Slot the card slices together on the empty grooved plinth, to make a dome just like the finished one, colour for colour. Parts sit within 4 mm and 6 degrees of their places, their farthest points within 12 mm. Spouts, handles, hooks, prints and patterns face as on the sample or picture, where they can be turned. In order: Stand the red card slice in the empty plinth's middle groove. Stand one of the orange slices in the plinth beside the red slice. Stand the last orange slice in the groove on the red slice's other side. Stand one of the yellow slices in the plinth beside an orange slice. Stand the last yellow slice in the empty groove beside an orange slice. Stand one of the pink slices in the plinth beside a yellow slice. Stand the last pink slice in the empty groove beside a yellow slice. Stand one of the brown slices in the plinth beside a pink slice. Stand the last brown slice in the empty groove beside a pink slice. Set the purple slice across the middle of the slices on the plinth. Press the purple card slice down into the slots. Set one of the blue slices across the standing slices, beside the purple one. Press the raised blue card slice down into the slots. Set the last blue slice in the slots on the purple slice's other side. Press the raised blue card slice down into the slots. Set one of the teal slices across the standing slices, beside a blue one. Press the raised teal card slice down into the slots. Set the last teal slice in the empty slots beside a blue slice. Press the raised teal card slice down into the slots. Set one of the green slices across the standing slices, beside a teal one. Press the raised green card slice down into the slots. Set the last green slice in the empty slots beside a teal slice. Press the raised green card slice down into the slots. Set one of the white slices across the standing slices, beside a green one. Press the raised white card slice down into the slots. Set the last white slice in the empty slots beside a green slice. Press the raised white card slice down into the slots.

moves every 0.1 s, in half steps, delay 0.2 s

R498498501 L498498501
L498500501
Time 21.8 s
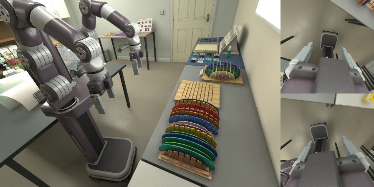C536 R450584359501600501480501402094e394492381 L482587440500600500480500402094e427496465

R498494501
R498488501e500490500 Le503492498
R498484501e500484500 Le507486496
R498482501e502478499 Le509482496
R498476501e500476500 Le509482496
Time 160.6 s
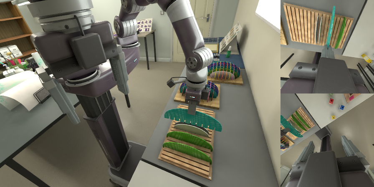C536 R472536300501600501425501434094e441445352 L539601354500600499455499411002e513490390

L550500606
L550500606
L550500606
L549498605
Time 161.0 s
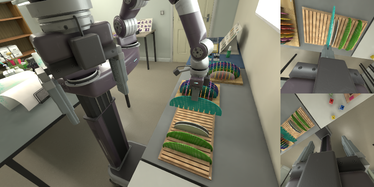C536 R472536300501600501425501434094e441445352 L548601372500600499455499411002e521485401

L549498605
L548498607
L550498606
L550500606
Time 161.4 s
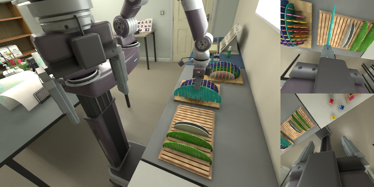C536 R472536300501600501425501434094e441445352 L559601396500600499455499411002e529483414

L550500606
L550500606
L549498605
L549498605
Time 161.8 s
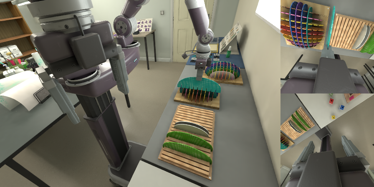C536 R472536300501600501425501434094e441445352 L568601415500600499455499411002e536484428

L549500605
L549504605
L548512603
L546518597
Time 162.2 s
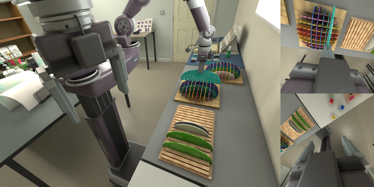C536 R472536300501600501425501434094e441445352 L580601439500600499455499411002e541487442

L532524570
L518526541
L508516519
hold
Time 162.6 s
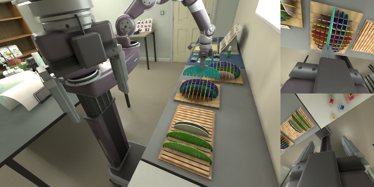C536 R472536300501600500425501434094e441445352 L589605458499600499455499411002e545494453

hold
L497498499502500499500
hold
hold
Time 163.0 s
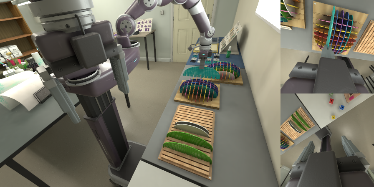C536 R472536300501600500425501434094e441445352 L590607460500600500455500411002e546497455

L497502499
L497508499
L497516499
L497524499
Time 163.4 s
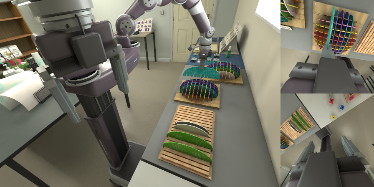C536 R472536300501600500425501434094e441445352 L590607460500600500455500411002e546497454

L497540499
L498554501
L498556501
L498552501
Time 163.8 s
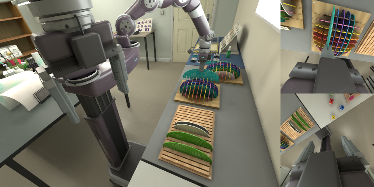C536 R472536300501600500425501434094e441445352 L590613460500600500454500411002e547501455

L498538501
L498524501
L498510501
hold
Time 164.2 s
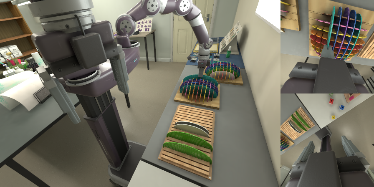C536 R472536300501600500425501434094e441445352 L590623460500600500454500411002e549510455

hold
L498498501500500500510
L498498501500500500508
hold
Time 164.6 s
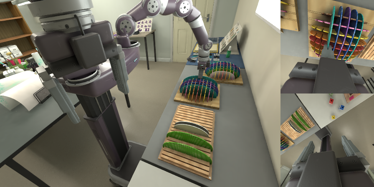C536 R472536300501600500425501434094e441445352 L590625460500600500454500411002e549512455

hold
L497496499
L497478499
L498462501
L505468511
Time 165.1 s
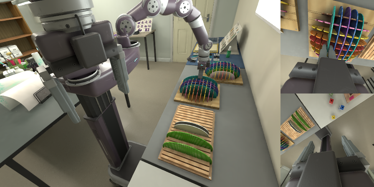C536 R472536300501600500425501434094e441445352 L590625460500600500455500411010e549512455

L506488520
L504504514
L502514506
L500524500
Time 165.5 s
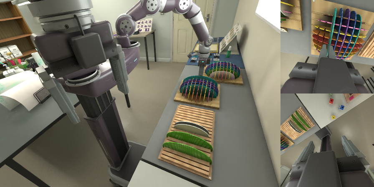C536 R472536300501600500425501434094e441445352 L591620461500600500455500411010e549508456

L497530499
L497526499
L497520499
L497512499
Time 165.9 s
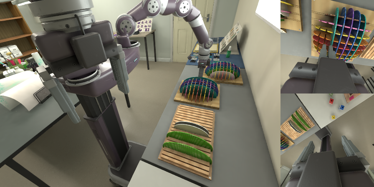C536 R472536300501600500425501434094e441445352 L592623463500600500454500411010e549512457

hold
hold
L496486501
L494466494
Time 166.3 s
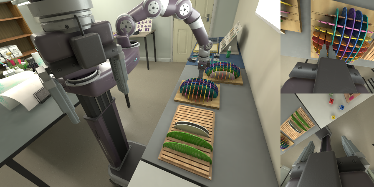C536 R472536300501600501425501434094e441445352 L592626462500600500454500411010e550514457

L483446468
L466442439
Re500502500 L455458415e490438446
L450480401
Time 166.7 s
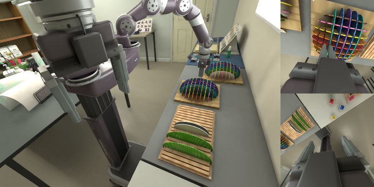C536 R473536300500600500425501434094e441445352 L591621460500600500455500411010e548508455

L449496395
L450498396
L446498399
L445498397
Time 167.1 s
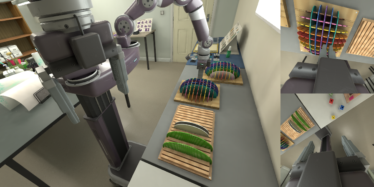C536 R472536300501600500425501434094e441446352 L583615443501600501455501411010e546498442

L446498394
L447498393
L446498394
L447500396
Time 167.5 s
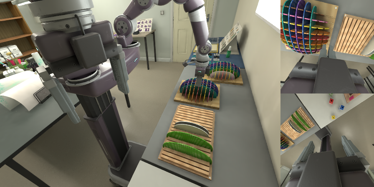C536 R472536300501600500425501434094e440446352 L571615419500600501455501411010e541495427

L449498395
L449498395
L447498393
L447500396
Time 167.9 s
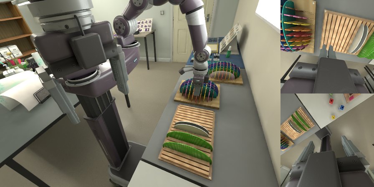C536 R472536300501600500425501434094e441446352 L560615397500600501455501411010e534495411

L448500398
L447498396
L449498395
L450500396
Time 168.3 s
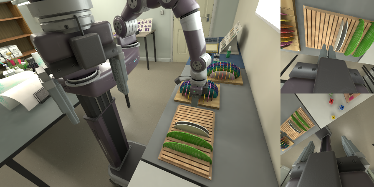C536 R472536300501600500425501434094e441446352 L550615375500600501455501411010e525497397

L454510406
L458522420
L473538449
L487550477
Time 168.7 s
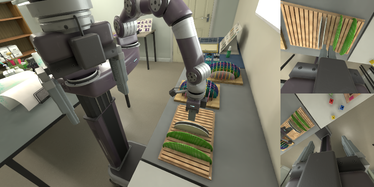C536 R472536300501600500425501434094e441446352 L541616356500600501455501411010e516502386

L497556495
L498554501497500499500
L499548503
L498538501
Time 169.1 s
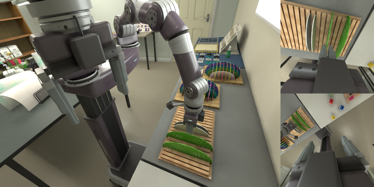C536 R472536300501600501425501434094e440446352 L536626347500600501455501411010e514513382

L498520501
hold
hold
L499498503
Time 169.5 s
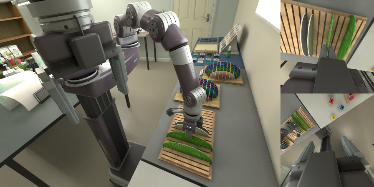C536 R472536300501600501425501434094e440446352 L536634347500600500455500411010e514520381

hold
hold
L501498504
hold
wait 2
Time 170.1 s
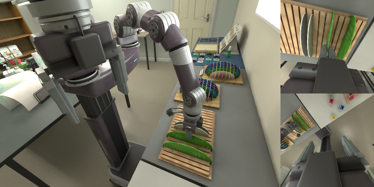C536 R472536300501600501425501434094e441446352 L536634347500600500455500411010e514520381

L499498503500500500490
hold
hold
hold
L499490503
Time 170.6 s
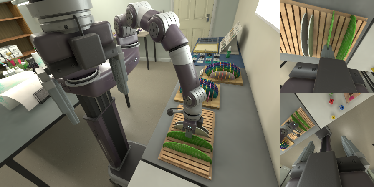C536 R472536300501600501425501434094e441446352 L536634347500600500455500411002e514520381

L499472503
L501444504
L501414509
L510402525
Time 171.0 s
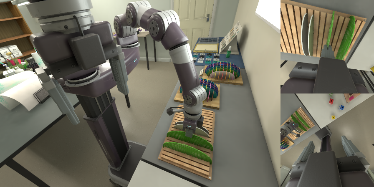C536 R472536300501600501425501434094e440446352 L536632347500600500455500411002e514518381

L521408549
L532428573
L540454591
L545476600
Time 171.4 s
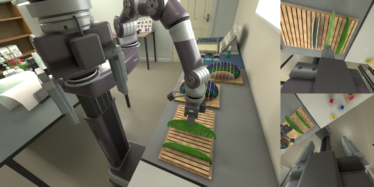C536 R472536300501600501425501434094e441446352 L538614352501600499454500411002e515500386

L547488606
L547496606
L548498603
L546500604
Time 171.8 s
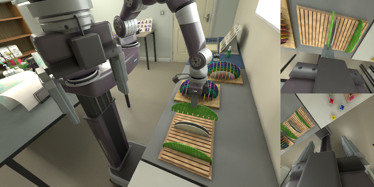C536 R472536300501600501425501434094e441446352 L548608371500600500454500411002e522491397

L549498605
L547500606
L549498605
L547500606
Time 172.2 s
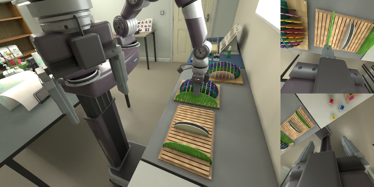C536 R472536300501600501425501434094e441446352 L558608393500600499454499411002e530489410

L547500606
L549502605
L549504605
L540510589
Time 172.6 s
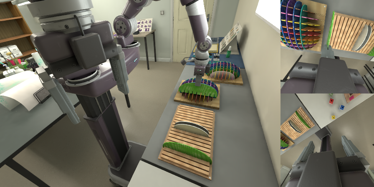C536 R472536300501600501425501434094e441446352 L568608414500600499455499411002e537489424

L527514561
L515512536
L506506516
hold
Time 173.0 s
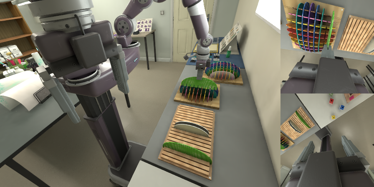C536 R472536300501600501425501434094e441446352 L576609430500600499454499411002e542492436

hold
hold
hold
hold
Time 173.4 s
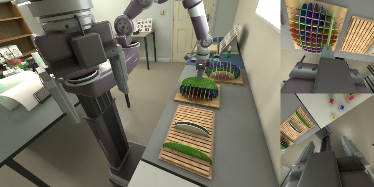C536 R472536300501600501425501434094e441446352 L577611433500600500455500411002e543493437

L497498499
hold
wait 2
L498502501
L498508501
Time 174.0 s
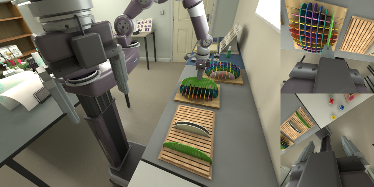C536 R472536300501600500425501434094e441446352 L577611433500600500455500411002e543493437

L500520500
L500534500
L497550499
L496560501
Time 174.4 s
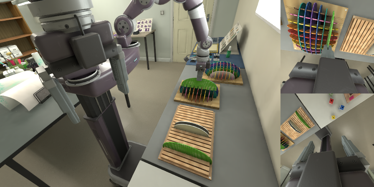C536 R472536300501600500425501434094e441446352 L577614433500600500455500411002e543495437

L496552501
L497536499
L498518501
hold
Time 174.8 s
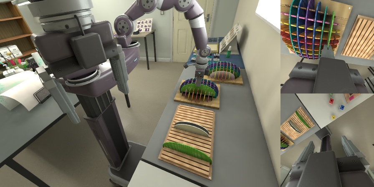C536 R472536300501600501425501434094e441446352 L577624433500600500455500411002e546504437

hold
hold
L497498499500500500510
L498498501500500500508
hold
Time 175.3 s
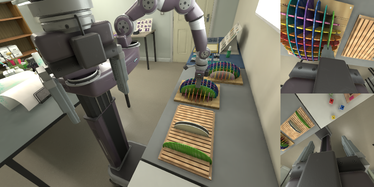C536 R472536300501600500425501434094e440446352 L577626433500600500455500411002e547506437

hold
L498494501
L500480500
L499466498
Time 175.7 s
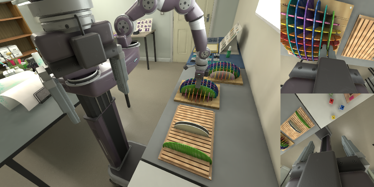C536 R472536300501600500425501434094e440446352 L577626433500600500455500411010e547506437

L493472490
L489488483
L488504486
L496514493
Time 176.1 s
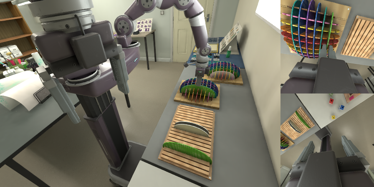C536 R472536300501600500425501434094e441446352 L577622432500600500455500411010e545502436

L500524500
L499530503
L497528502
L497522502
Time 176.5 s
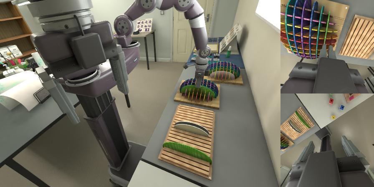C536 R472536300501600501425501434094e441446352 L576624430500600500455500411010e546504435

L498510501
hold
hold
hold
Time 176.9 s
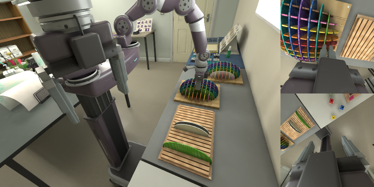C536 R472536300501600501425501434094e441446352 L576628430500600500455500411010e546508435

L498488501
L495468496
L487442477
L473428453
L461444427
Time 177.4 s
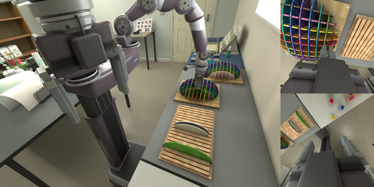C536 R472536300501600501425501434094e441446352 L576626430500600500455500411010e546505435

L455468408
L452488400
L451496398
L450498401
